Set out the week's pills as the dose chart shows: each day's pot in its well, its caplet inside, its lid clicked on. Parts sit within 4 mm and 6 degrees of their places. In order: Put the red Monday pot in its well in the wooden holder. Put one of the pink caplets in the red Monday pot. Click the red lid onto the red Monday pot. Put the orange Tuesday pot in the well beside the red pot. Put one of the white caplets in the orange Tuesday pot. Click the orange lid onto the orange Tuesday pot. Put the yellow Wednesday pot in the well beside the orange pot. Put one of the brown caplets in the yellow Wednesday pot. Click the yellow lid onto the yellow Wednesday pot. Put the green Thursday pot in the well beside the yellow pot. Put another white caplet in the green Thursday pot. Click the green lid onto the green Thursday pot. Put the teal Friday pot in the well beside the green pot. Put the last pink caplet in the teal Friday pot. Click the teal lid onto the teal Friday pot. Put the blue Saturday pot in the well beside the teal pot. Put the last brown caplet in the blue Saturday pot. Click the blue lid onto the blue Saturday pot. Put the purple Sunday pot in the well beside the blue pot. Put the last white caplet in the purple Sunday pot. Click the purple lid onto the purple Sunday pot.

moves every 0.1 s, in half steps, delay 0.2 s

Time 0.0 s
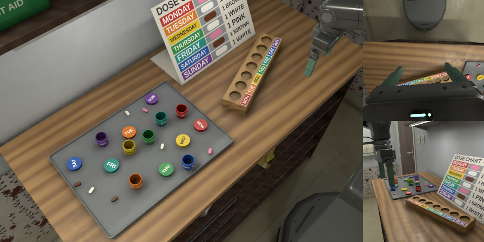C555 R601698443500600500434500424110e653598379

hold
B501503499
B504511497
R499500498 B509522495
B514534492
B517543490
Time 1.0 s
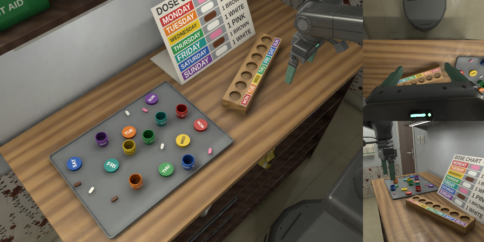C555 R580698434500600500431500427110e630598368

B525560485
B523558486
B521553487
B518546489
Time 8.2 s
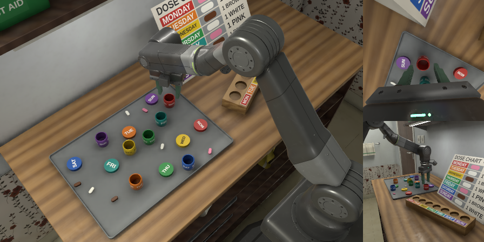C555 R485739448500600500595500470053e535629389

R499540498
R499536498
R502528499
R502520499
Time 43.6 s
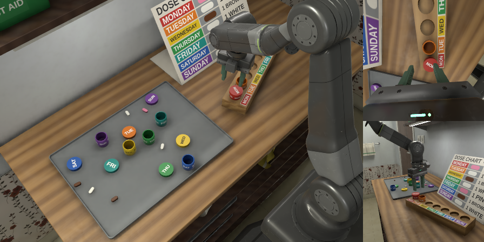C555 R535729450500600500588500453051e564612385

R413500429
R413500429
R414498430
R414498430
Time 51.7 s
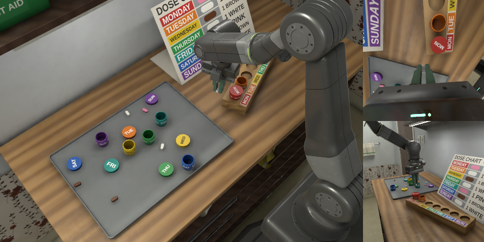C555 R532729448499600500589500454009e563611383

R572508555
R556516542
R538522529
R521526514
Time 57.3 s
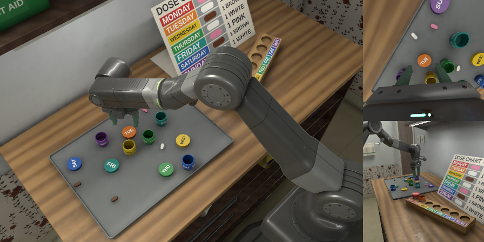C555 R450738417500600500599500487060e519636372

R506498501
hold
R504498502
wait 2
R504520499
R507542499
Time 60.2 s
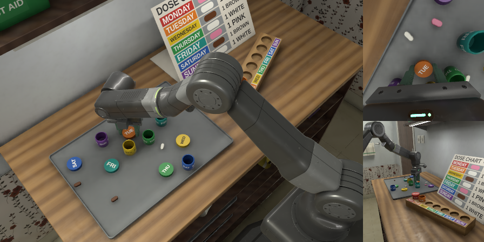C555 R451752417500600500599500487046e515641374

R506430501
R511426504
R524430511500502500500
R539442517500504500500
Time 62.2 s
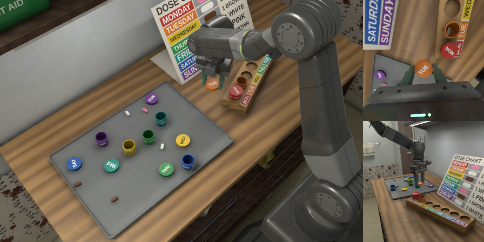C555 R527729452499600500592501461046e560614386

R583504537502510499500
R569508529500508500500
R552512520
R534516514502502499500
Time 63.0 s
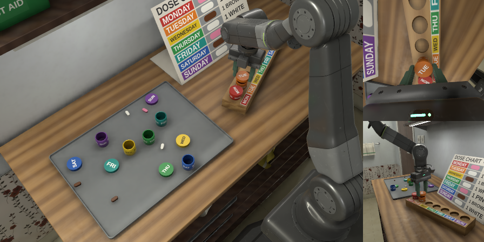C555 R550734462500600500588500453046e568615394

hold
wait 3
R498500497
hold
hold
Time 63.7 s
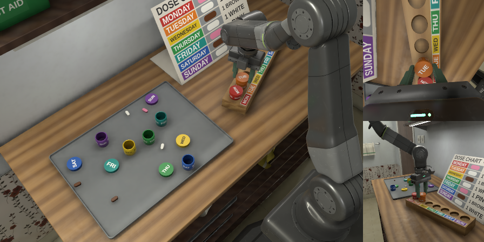C555 R550735462500600500588500453046e568615394

hold
R500504497
R502512496
R502516496
R502518499
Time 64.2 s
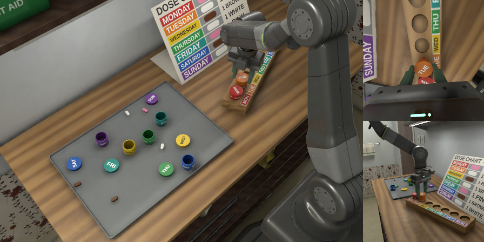C555 R549736462500600500588500453046e567616395

R500516500
R502516499
R500516497
R500514497
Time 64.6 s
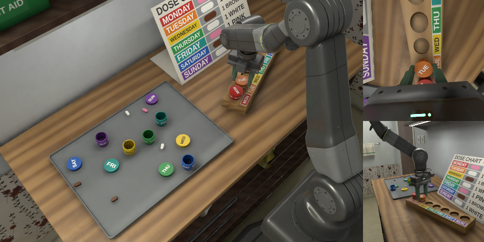C555 R550739462500600500588500453046e566617396

R500508497
R500500497
R500496497
R502492499
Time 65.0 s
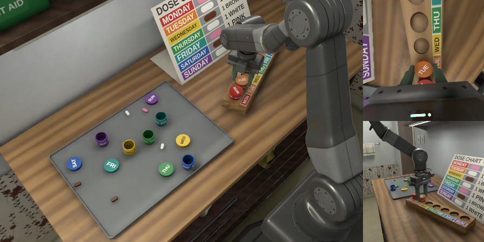C555 R550739462500600500588500453046e567617396

R502490499
hold
hold
hold
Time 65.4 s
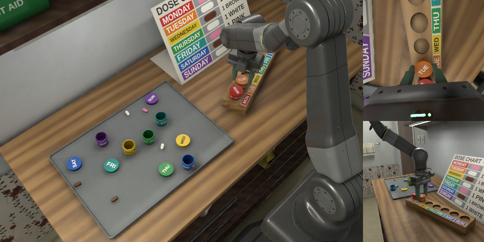C555 R550737462500600500588500453046e567616396

R500504497
R500508497500500500512
hold
hold
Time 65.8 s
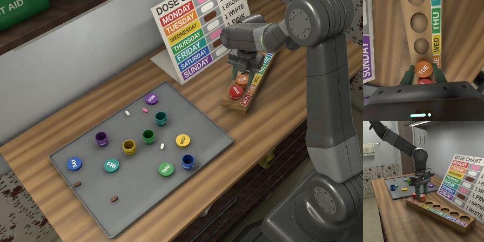C555 R550738462500600500588500453046e567617396

hold
hold
hold
hold
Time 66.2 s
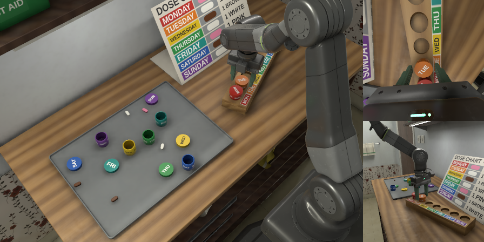C555 R550739462500600500588500453058e567617396

hold
R499482498
R496464495
R483458485501498502500
R466466476500496500500
R442474462500492500500
R425482450500490500500
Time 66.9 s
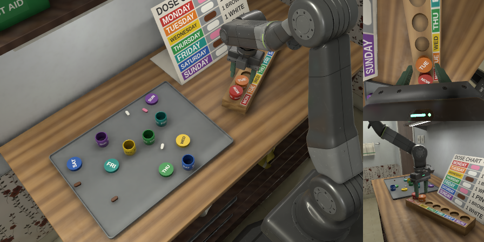C555 R547732460499600500589501454058e567614391

R414490440500488500500
R410496438500488500495
R409500440500488500500
R409498440498488501500
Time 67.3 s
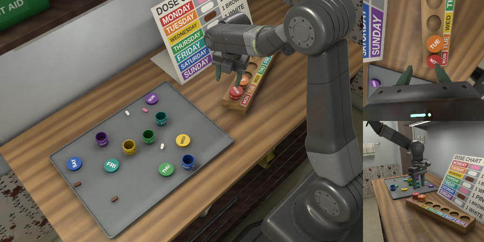C555 R531729449500600500592500461058e561612384

R410498438498488501500
R410498438501488502500
R409500440501488502500
R409498440498486501500
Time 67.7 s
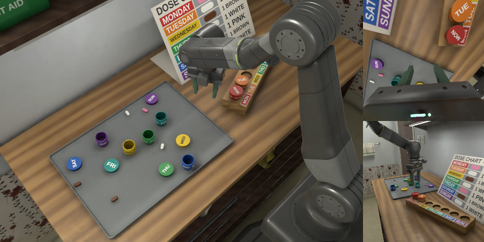C555 R508729435500600500596500470053e553613377

R410498438498486501500
R410500438498488501500
R409500440500488500500
R410500441500488500500
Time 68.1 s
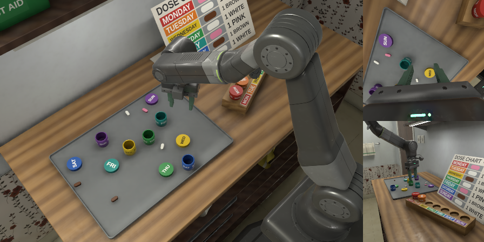C555 R488729422500600500598500480053e544616372

R412498440500488503500
R413500442500488503500
R418506445498490501500
R425516450500490500500
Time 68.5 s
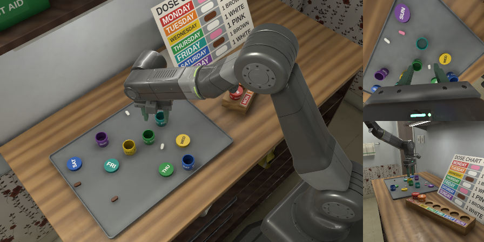C555 R469729410500600500599500489053e534620366

R439524459500492500500
R454530468498494501500
R475528481500496503500
R489524493
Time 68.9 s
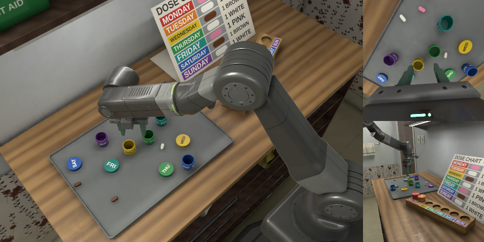C555 R456733401501600500600499494053e524627363

R499512498
R502504499
hold
hold
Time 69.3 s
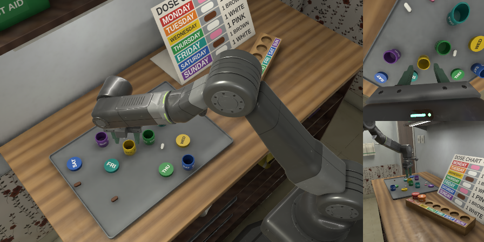C555 R453738399500600500600500496053e523629363

hold
hold
hold
R504498502
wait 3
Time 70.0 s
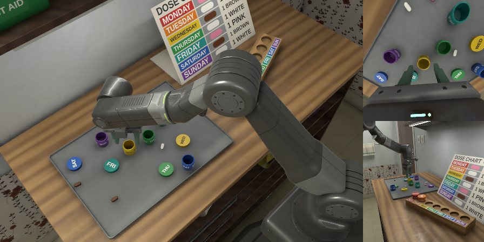C555 R453738400500600500600500495053e523629363

R503516500
R504532502
R504540502
R503534500
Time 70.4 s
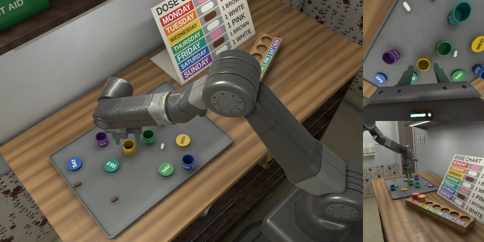C555 R453742400500600500600500495053e521630363

R503528500
R503520500
R503510500
hold
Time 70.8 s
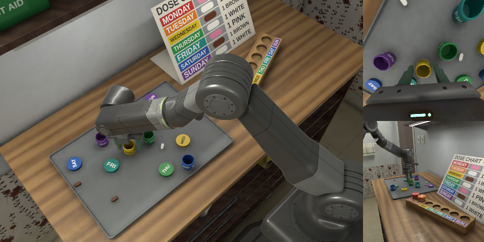C555 R454748400500600500600500495053e519633364

hold
R502498499500500500460
R502498499500500500460
R503498500500500500460
hold
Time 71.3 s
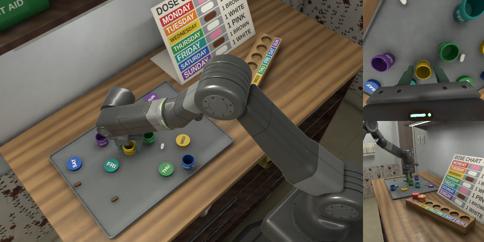C555 R453749400500600500600500495053e518634364

R503498500500500500460
R503498500500500500490
R502498499500500500490
R502498499500500500490
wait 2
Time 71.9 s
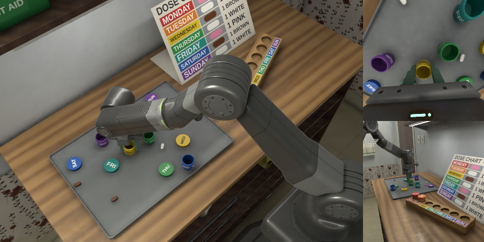C555 R453749400500600500600500495037e518634364

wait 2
R503474500
R503448500
R507434502
R512436506
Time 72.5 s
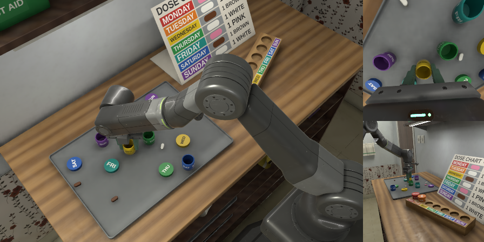C555 R453743400500600500600500495037e520631364

R526442517500502500500
R545452531500506500500
R566468547498508501500
R582480558500510500500
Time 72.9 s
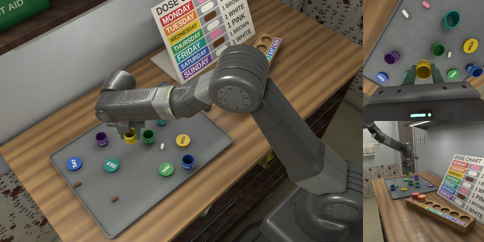C555 R459732403500600500600500493037e528625364

R591490563500510500500
R595496565500510500500
R596498567500512500500
R595498568500512497500
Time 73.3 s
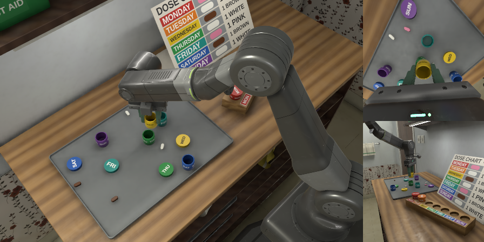C555 R479729418499600500599501485037e538619370

R593498566500512497500
R593498566500512500500
R595498565500512500500
R595498565502512499500
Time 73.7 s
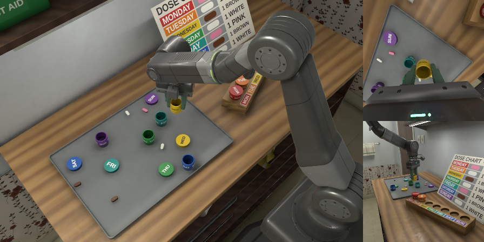C555 R497729431499600499597500477037e547615376

R593498566502512499500
R593498566502510499500
R595500565500510500500
R595500565500512500500
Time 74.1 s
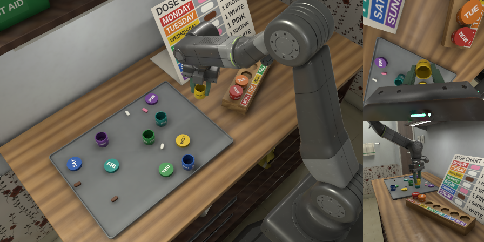C555 R519729447500600500595500468037e556614383

R593498566502512499500
R593498566502512499500
R591500563502512499500
R587502561502512499500
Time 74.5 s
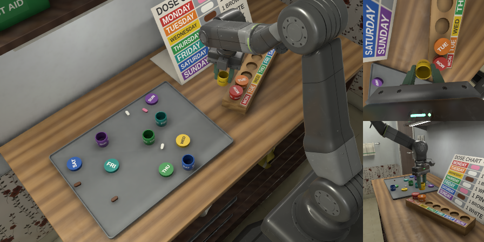C555 R537729460499600500592500461037e564615391

R575508553500510500500
R562514543500506500500
R542522528502504499500
R524528514
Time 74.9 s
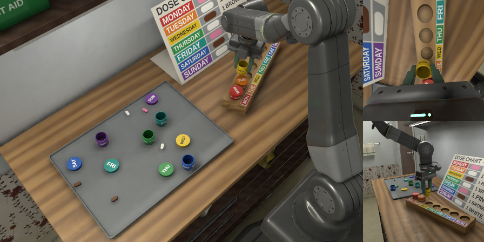C555 R554732473499600500589500454037e570618399

R508530504
R502526499
R500516497
hold
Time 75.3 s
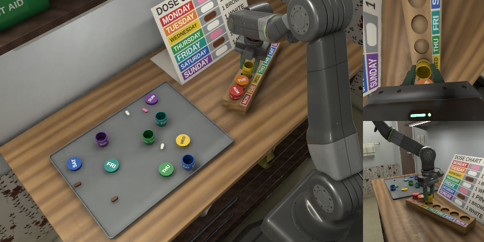C555 R556737474500600500589500454037e569620403

hold
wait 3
R496498495
hold
hold
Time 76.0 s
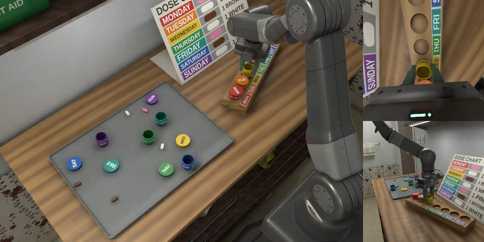C555 R556738474500600500589500454037e569621403

hold
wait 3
R500508497500502500500
R500516497
R502520499
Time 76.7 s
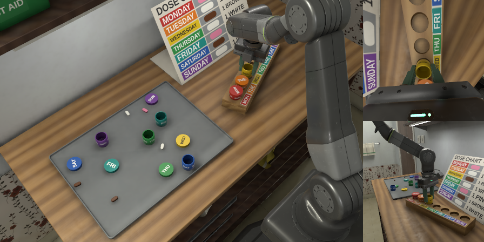C555 R556739474500600500588500453037e569621403

R502518499
R500512497
hold
hold
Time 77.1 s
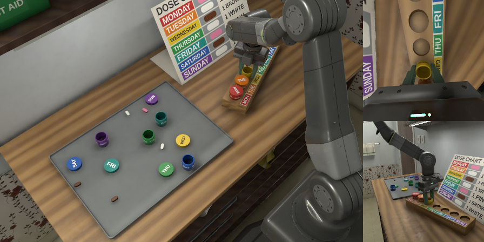C555 R556743474500600500588500453037e568622405

R500500497500500500514
hold
hold
hold
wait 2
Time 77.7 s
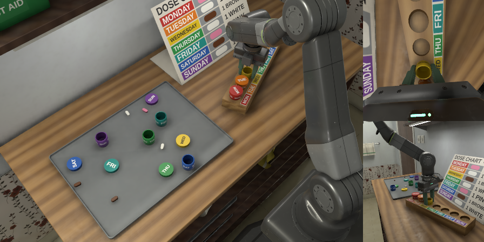C555 R556743474500600500588500453051e568623405

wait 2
R500476497
R500456497
R495448494
R489454486
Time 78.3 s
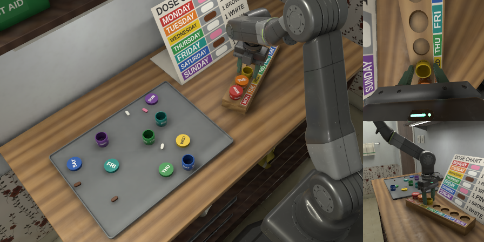C555 R556738474500600500588500453051e569621403

R471462470500502500500
R452470449500506500500
R437482430500508500500
R428490422500508500472
